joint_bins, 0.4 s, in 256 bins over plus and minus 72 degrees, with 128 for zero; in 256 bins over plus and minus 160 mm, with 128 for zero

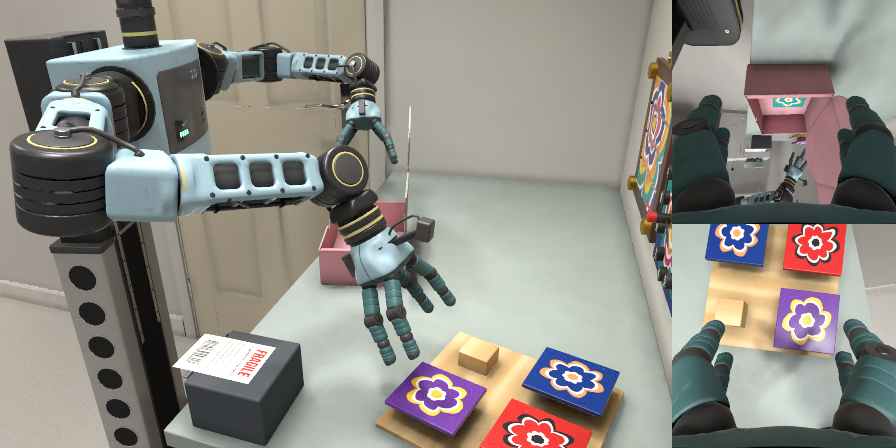R joints 85 72 -96 110 -126 67 -19, 544 -370 114, 49 -22 -84, -40 -92 0, 111, tips 19 -64 131, 19 64 131, -19 63 132, -19 -63 131. L joints 64 79 -67 112 -66 69 27, 433 234 156, 5 -57 -82, 100 2 5, 112, tips 19 66 131, 19 -66 131, -19 -66 131, -19 66 131. Torso joints 698. Base. Camera 526 -957 517, -13 91 -40, 99 12 -5

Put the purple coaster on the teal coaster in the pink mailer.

125 126 129 116 126 124 130 253 128 128 128 128 128 128 128 128 128 128 128 128 128 128 128 128 128 128 128 255 128 128 128 128 128 128 128 128 128 128 128 128 128 128 128 128
